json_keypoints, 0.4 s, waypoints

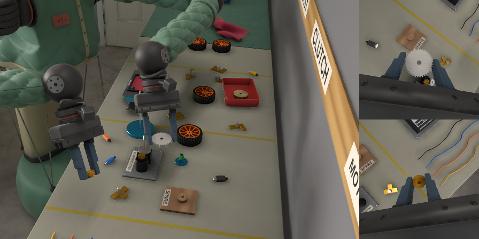R 842 -518 990, 52 -18 -84, -2 -98 20, 24. L 879 -306 982, 46 -33 -83, -58 -81 0, 55. Camera 1422 -958 1646, -49 65 -58, 78 62 4
{"right": {"points": [780.5, -495.6, 1090.3, 842.7, -495.8, 985.4, 842.1, -539.3, 994.5]}, "left": {"points": [824.4, -267.0, 1081.4, 857.8, -336.5, 982.2, 901.1, -275.8, 982.3]}}

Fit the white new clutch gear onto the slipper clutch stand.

{"right": {"points": [780.4, -496.0, 1090.4, 842.6, -498.6, 986.0, 842.0, -537.3, 994.1]}, "left": {"points": [750.1, -245.9, 1073.7, 784.3, -313.0, 974.0, 824.7, -256.7, 974.0]}}
